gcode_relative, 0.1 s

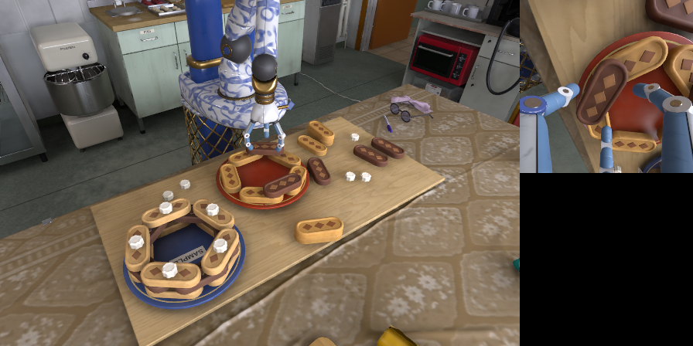R 349 -84 94, 2 0 -100, 75 -67 2, 86, tips 0 -51 147, 44 25 147, -44 25 146. Base. Camera 1100 -638 706, -64 45 -62, 58 81 -1

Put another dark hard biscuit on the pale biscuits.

G91 G1 X11.7 Y17.1 Z4.1 A0.0 B-0.1 C-2.3 S86.1
